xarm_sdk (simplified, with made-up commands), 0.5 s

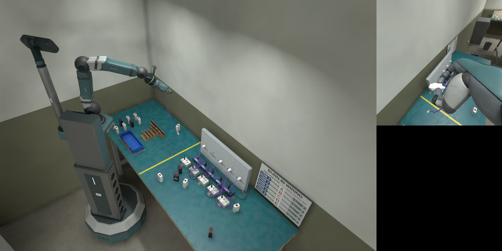R 252 -492 604, 61 -18 -77, -47 -87 -17, 4, tips 15 34 107, 18 59 110, 6 46 61. Base. Camera -1242 -967 1617, 75 16 -65, 22 -97 1
arm.set_servo_cartesian([251.8, -491.9, 603.7, -167.5, -37.9, -36.2])
arm.set_gripper_position(33)
arm.move_thumb(15.1, 33.7, 106.9)
arm.move_index(18.2, 59.3, 110.0)
arm.move_middle(6.2, 45.5, 61.2)
base.move(0.0, 0.0, 0.0)

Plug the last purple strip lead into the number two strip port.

arm.set_servo_cartesian([226.6, -561.1, 638.4, -169.8, -40.0, -39.2])
arm.set_gripper_position(0)
arm.move_thumb(17.1, 46.5, 99.1)
arm.move_index(21.4, 43.2, 99.8)
arm.move_middle(6.2, 45.3, 61.3)
